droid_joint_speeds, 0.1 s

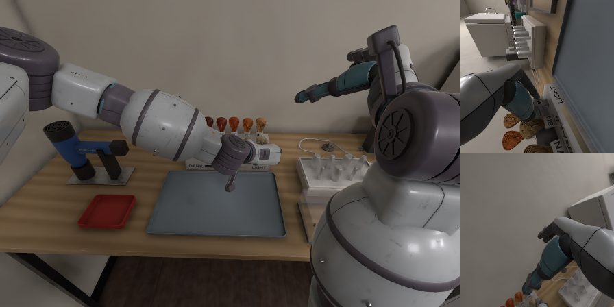R joints 62 -12 -17 139 -7 -89 60, 672 24 401, 62 68 -39, 79 -52 33, 119, tips 21 -14 152, 30 130 154, 6 130 155. L joints -49 132 54 117 2 -45 37, 804 176 68, 76 36 -53, -42 91 0, 9, tips 23 -37 153, 23 -78 155, 9 -55 83. Torso joints 398. Camera 226 35 539, 71 32 -63, 42 -91 0

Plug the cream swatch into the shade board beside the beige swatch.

[0.00, 0.00, 0.00, 0.00, 0.00, 0.00, 0.00, 0.00, 0.000, 0.000, 0.000, 0.000, 0.000, 0.000, 0.000, 0.000, 0.000, 0.00, 0.00, 0.00, 0.00, 0.00, 0.00, 0.00, 1.00, 0.000, 0.000, 0.000, 0.000, 0.000, 0.000, 0.000, 0.000, 0.000, 0.000]
